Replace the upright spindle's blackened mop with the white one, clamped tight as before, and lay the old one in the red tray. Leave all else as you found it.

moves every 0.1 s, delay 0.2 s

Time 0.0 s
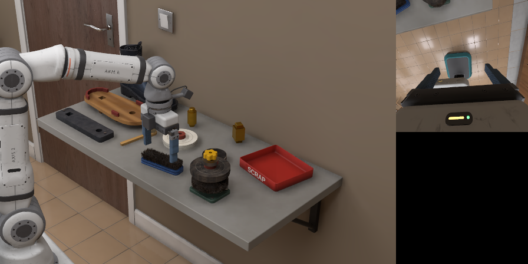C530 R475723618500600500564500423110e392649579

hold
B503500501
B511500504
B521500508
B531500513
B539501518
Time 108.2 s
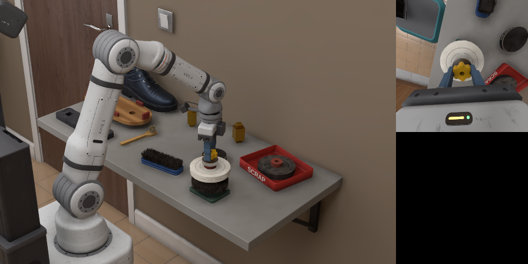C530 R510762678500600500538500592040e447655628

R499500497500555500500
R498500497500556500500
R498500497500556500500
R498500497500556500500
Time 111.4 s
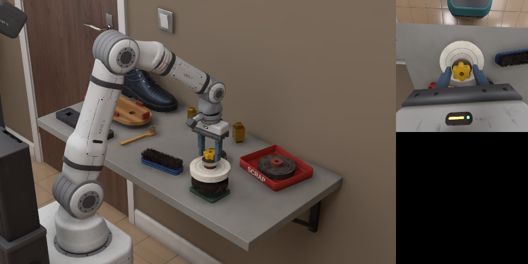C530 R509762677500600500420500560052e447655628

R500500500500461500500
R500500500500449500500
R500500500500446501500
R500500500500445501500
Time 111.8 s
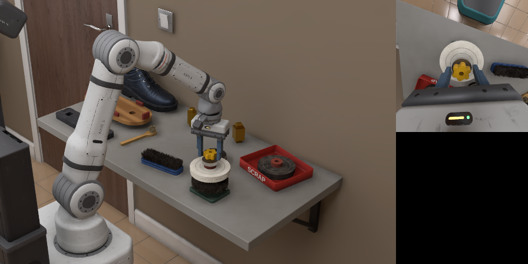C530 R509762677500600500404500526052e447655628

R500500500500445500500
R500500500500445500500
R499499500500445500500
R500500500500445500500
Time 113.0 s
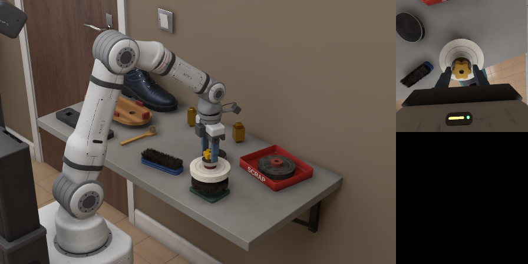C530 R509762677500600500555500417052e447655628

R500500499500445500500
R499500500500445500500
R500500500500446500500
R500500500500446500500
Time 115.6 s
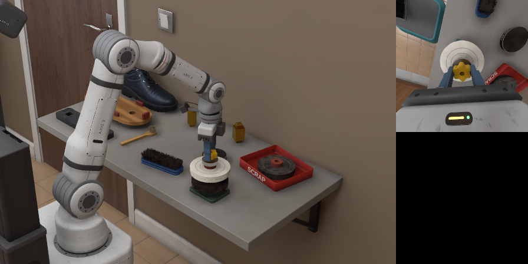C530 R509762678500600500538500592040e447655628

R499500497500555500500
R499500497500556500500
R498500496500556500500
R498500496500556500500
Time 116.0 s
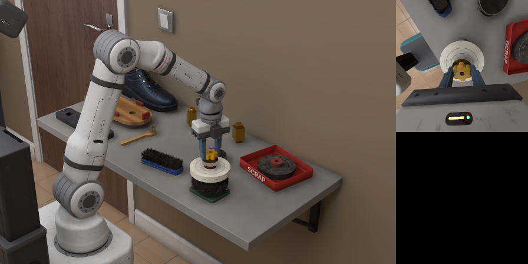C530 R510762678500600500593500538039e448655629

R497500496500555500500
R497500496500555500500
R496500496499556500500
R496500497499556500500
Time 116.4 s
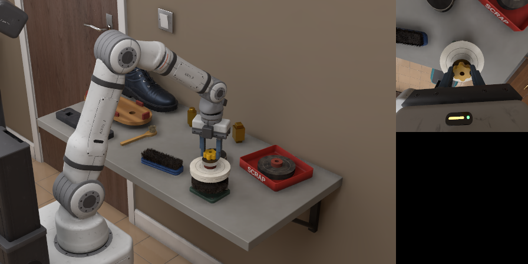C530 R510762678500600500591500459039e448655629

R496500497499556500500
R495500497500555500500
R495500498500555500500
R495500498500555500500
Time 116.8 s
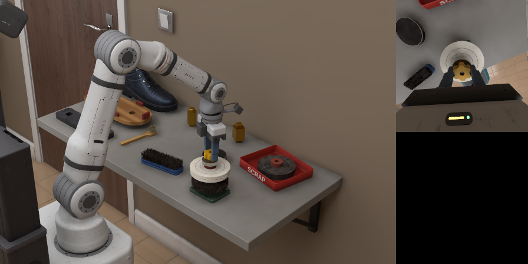C530 R511762678500600500533500406039e448655629

R495500499500556500500
R495500499500556500500
R495500500500555500500
R496500500500555500500
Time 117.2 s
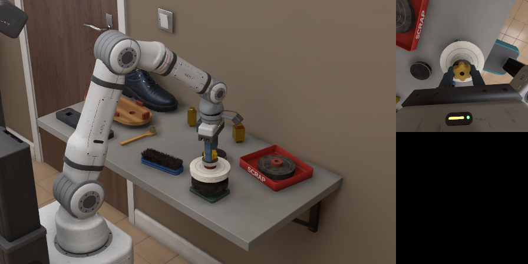C530 R511762678500600500455500411039e448655629

R496500500500556500500
R496500501500556500500
R497500501500555500500
R497500501500555500500
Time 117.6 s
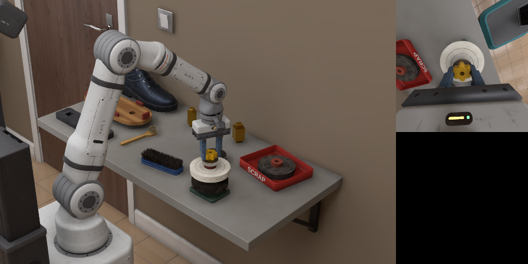C530 R510762677500600500404500471039e448655629

R498500501500554500500
R498500501500537500500
R499500501500516500500
hold
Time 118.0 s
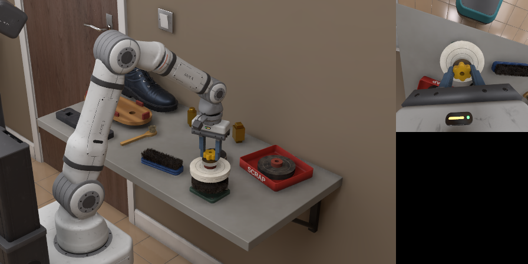C530 R510762677500600500412500548039e448655629

R499500500
R499500500500500500513
hold
hold
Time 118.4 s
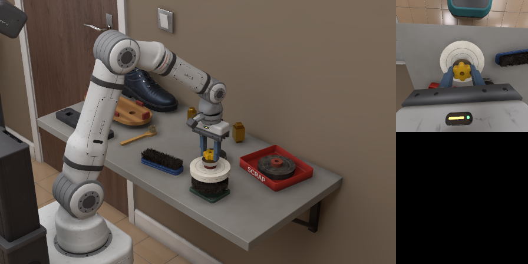C530 R510762677500600500420500559039e448655629

hold
R500500500500499500500
R500500500500482500500
R500500500500461500500
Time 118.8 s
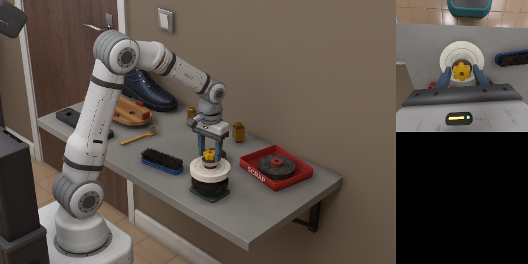C530 R509762677500600500419500559052e448655629

R500500500500449500500
R500499500500446500500
R500499500500445500500
R500500500500445500500
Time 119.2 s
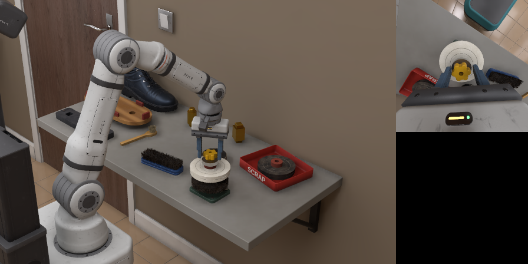C530 R509762677500600500400500506052e448655629

R500500500500445501500
R500500500500446501500
R500500500500446500500
R499500500500445500500
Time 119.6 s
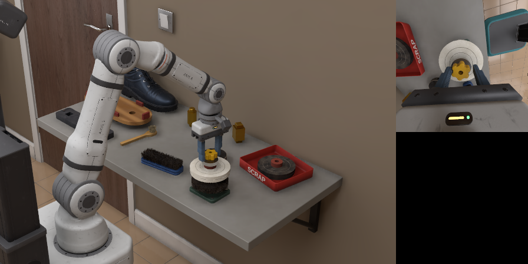C530 R509762677500600500426500432052e448655629

R499500500500445500500
R500500500500445500500
R500500500500446500500
R500499500500446501500
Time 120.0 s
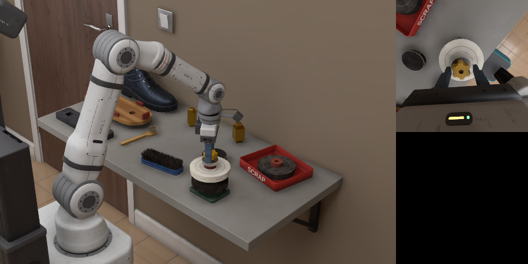C530 R509762678500600500498500400052e447655629

R500499500500445501500
R500500500500445500500
R500500500500445500500
R500500500500446500500
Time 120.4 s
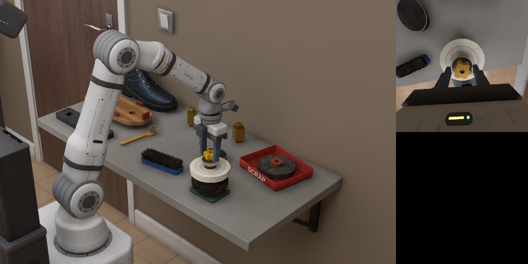C530 R509762678500600500571500429052e448655628

R500500500500446500500
R500500499500445500500
R500500500500445500500
R500500500500445500500
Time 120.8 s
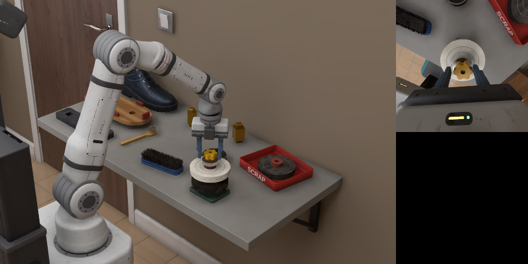C530 R509762678500600500600500502052e448655629

R500500500500445500500
R500499500500446500500
R500499500500446500500
R500500500500447500500
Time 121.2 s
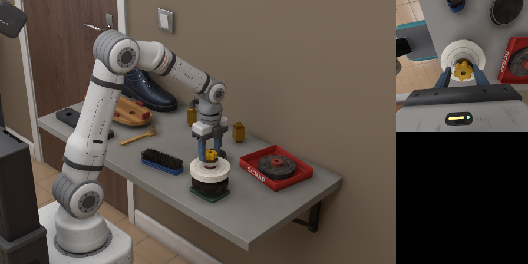C530 R509762677500600500568500574052e448655629

R500500500500463500500
hold
R500500500500497500500
R500500499500500500460
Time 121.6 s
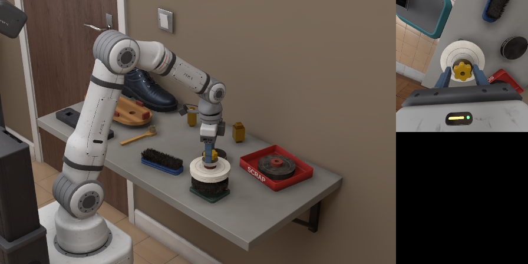C530 R509762678500600500512500599052e448655629

R500500499500500500460
R500500500500500500460
R500500500500500500460
R500500499500500500460
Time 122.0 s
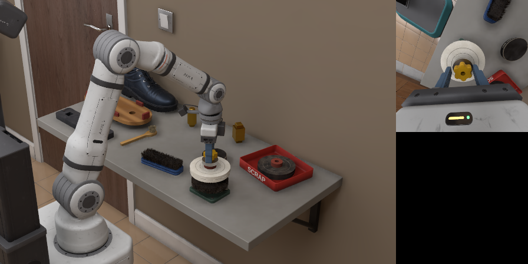C530 R509762677500600500511500599046e448655629

R499500498500500500490
R499500498500502500490
R499500498500517500490
R499500498500536500500
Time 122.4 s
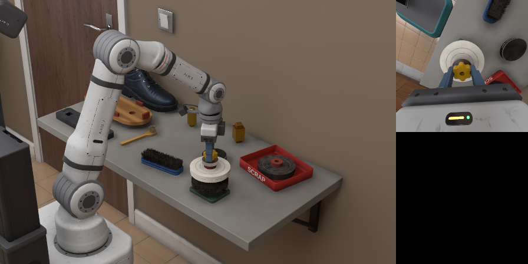C530 R509762678500600500511500599040e448655629

R499500498500548500500
R499500498500551500500
R499500497500551500500
R499500497500551500500
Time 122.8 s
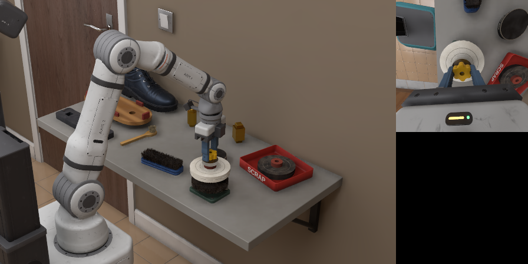C530 R510762678500600500560500580040e448655629

R499500497500551500500
R498500497500551500500
R498500497500552499500
R498500497500552499500
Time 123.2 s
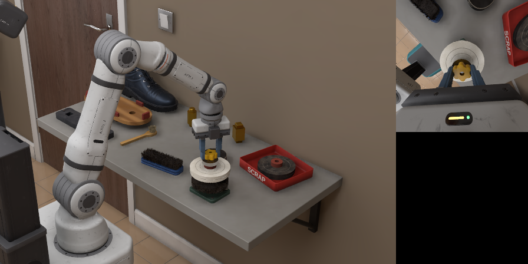C530 R510762678500600500598500519040e448655629

R497500496499551500500
R497500497499551500500
R496500497499551500500
R496500497499551500500
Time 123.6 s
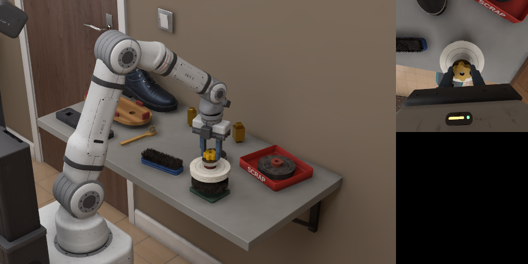C530 R510763678500600500585500448040e448655629

R496500497499551500500
R496500497499551500500
R495500498499543500500
R495500498499533500500
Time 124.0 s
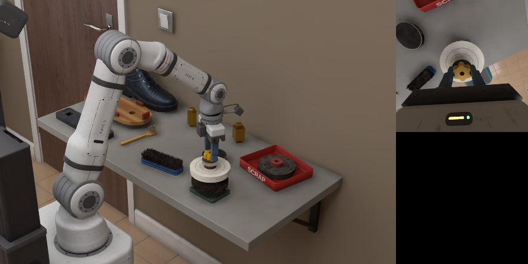C530 R510763678500600500528500404040e448655629

R495500498499528500500
R495500499499527500500
R495500499500526501500
R495500499500526501500
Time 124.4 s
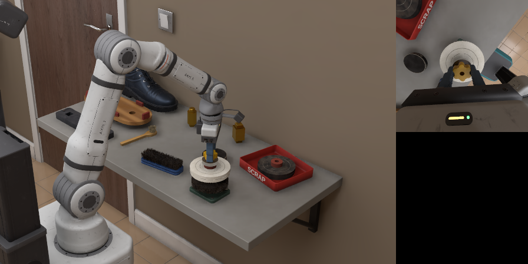C530 R510763678500600500480500402040e448655629

R495500499500526501500
R496500499500526501500
R496500500500527500500
R496500500500527500500
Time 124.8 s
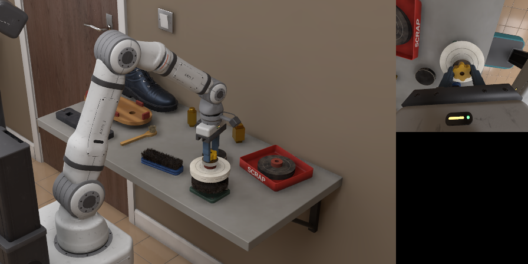C530 R510763678500600500445500416040e448655629

R496500500500526501500
R496500500500526501500
R496500500500521500500
R496500500500515500500
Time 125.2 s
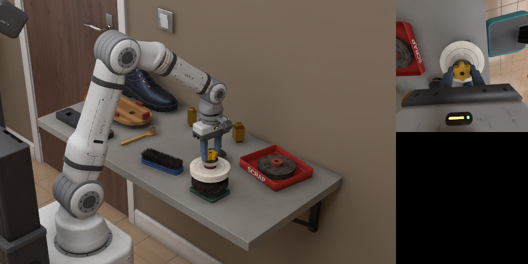C530 R510763677500600500419500442040e448655629

R499499500500497500500
R499499500500493500500
hold
hold
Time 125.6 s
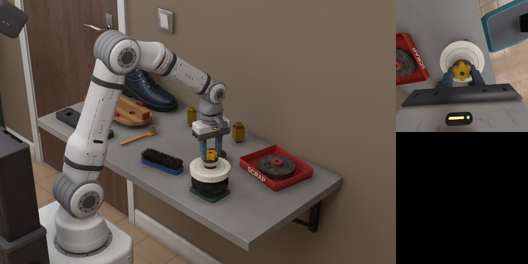C530 R510763677501600500413500450040e448655629

hold
R500500500500500500500
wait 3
R500500500500500500520
hold
hold
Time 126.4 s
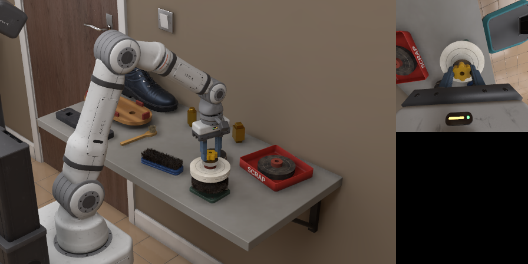C530 R510763677501600500414500449040e448655629

hold
R499499500
R499493500
R500485500500499500505
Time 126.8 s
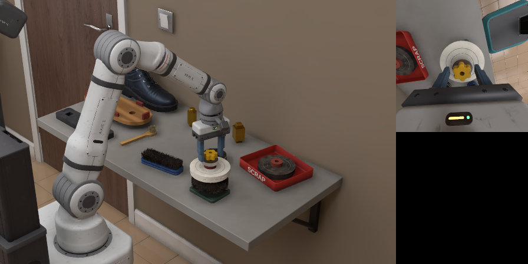C530 R510763677501600500414500449060e448655629

R500474500
R500465500500500501516
R500461500
R500462500500500500507
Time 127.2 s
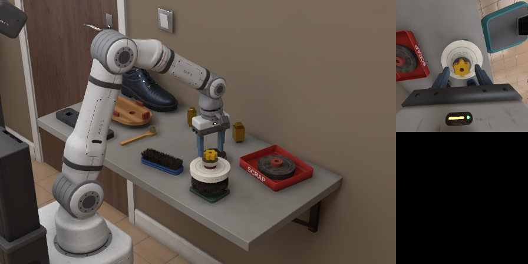C530 R510757677501600500414500449065e446654627

R500470500
R500480500
R501490500
hold
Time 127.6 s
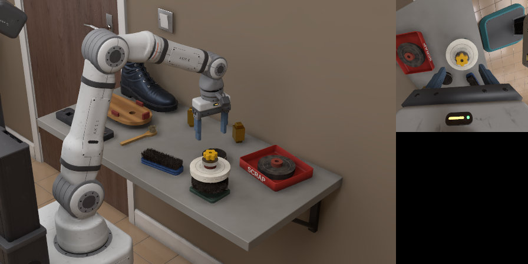C530 R510741677500600500414500449080e441652623

hold
hold
hold
hold
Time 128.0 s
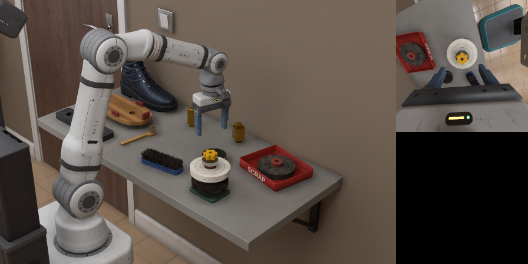C530 R510739677500600500414500449080e441652623

hold
hold
hold
hold
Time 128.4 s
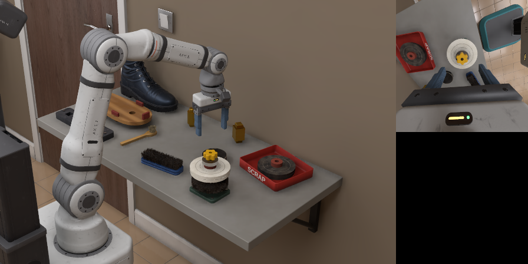C530 R510739677500600500414500449080e441652623

hold
hold
hold
hold
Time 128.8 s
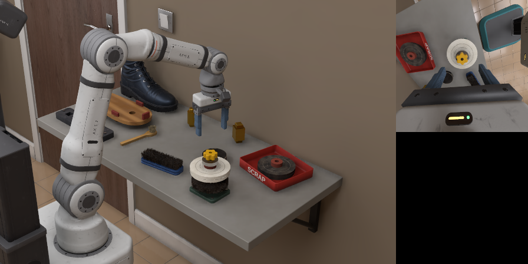C530 R510739677500600500414500449080e441652623

done
